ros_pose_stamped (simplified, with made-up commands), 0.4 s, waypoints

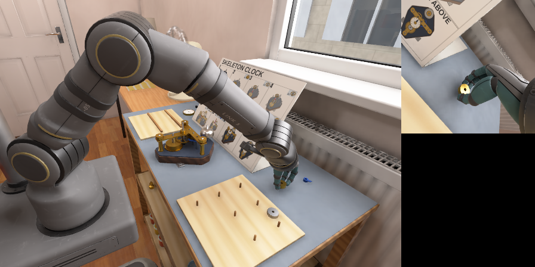R 561 -160 22, 0 0 -100, 99 13 0, 20, tips 13 23 105, 20 55 105, 5 56 105. Base. Camera 154 -435 428, 41 76 -50, 88 -47 1
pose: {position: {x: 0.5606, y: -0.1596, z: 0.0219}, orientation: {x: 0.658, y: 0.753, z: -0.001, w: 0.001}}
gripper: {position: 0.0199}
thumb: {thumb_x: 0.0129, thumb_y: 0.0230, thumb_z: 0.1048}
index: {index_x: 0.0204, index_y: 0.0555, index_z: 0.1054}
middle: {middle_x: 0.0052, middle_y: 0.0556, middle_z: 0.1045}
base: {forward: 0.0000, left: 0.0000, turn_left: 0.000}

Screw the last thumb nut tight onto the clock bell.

pose: {position: {x: 0.5597, y: -0.1546, z: 0.0682}, orientation: {x: 0.653, y: 0.757, z: -0.001, w: 0.001}}
gripper: {position: 0.0051}
thumb: {thumb_x: 0.0140, thumb_y: 0.0275, thumb_z: 0.1041}
index: {index_x: 0.0201, index_y: 0.0520, index_z: 0.1046}
middle: {middle_x: 0.0052, middle_y: 0.0550, middle_z: 0.1044}
